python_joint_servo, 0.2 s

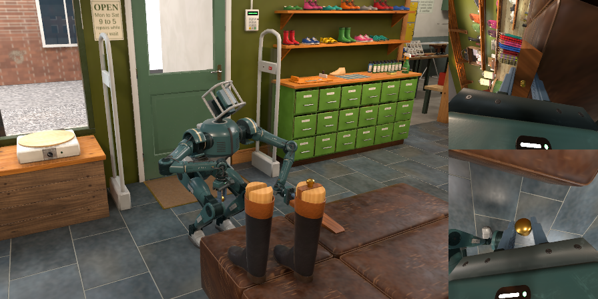R joints 77 62 -80 121 83 -91 -137, 385 -249 568, 1 0 -100, 26 -96 0, 31. L joints 61 48 -119 96 -58 -66 50, 536 224 462, 98 -19 -2, -2 0 -100, 32. Torso joints 27. Base. Camera 1923 -1402 1557, -75 57 -34, 61 80 0
right.servo_j([1.345, 1.086, -1.400, 2.115, 1.457, -1.591, -2.392])
right.gripper.move(0.031)
left.servo_j([1.061, 0.834, -2.078, 1.669, -1.012, -1.152, 0.866])
left.gripper.move(0.032)
torso.move(0.027)
base.move(0.000, 0.000, 0.000)

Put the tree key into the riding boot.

right.servo_j([1.343, 1.087, -1.401, 2.115, 1.455, -1.589, -2.392])
right.gripper.move(0.029)
left.servo_j([1.099, 0.865, -2.081, 1.725, -0.965, -1.116, 0.825])
left.gripper.move(0.000)
torso.move(0.028)
